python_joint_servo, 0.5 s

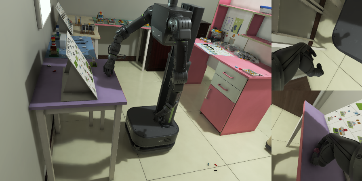R joints 48 20 -80 94 40 -51 18, 448 70 757, 0 1 -100, 53 85 1, 8, tips 15 24 90, 15 53 91, 6 37 62, -8 34 56, -18 33 50. L joints -4 20 -105 45 -47 -64 120, 67 242 426, 2 42 -91, -97 23 8, 16, tips 14 -20 91, 14 -60 92, 6 -37 62, -8 -34 55, -18 -33 50. Torso joints 704. Base. Camera 674 1213 1361, -31 -80 -51, -95 28 13
right.servo_j([0.834, 0.352, -1.400, 1.647, 0.693, -0.882, 0.308])
right.gripper.move(0.008)
right.move_thumb(0.015, 0.024, 0.090)
right.move_index(0.015, 0.053, 0.091)
right.move_middle(0.006, 0.037, 0.062)
right.move_ring(-0.008, 0.034, 0.056)
right.move_little(-0.018, 0.033, 0.050)
left.servo_j([-0.073, 0.355, -1.840, 0.792, -0.815, -1.110, 2.089])
left.gripper.move(0.016)
left.move_thumb(0.014, -0.020, 0.091)
left.move_index(0.014, -0.060, 0.092)
left.move_middle(0.006, -0.037, 0.062)
left.move_ring(-0.008, -0.034, 0.055)
left.move_little(-0.018, -0.033, 0.050)
torso.move(0.704)
base.move(0.000, 0.000, 0.000)

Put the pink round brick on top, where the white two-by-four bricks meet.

right.gripper.move(0.004)
right.move_thumb(0.015, 0.028, 0.090)
right.move_index(0.015, 0.049, 0.091)
right.move_ring(-0.008, 0.034, 0.055)
right.move_little(-0.018, 0.033, 0.049)
left.move_thumb(0.014, -0.019, 0.091)
left.move_index(0.014, -0.059, 0.092)
left.move_middle(0.006, -0.036, 0.061)
left.move_ring(-0.008, -0.034, 0.056)
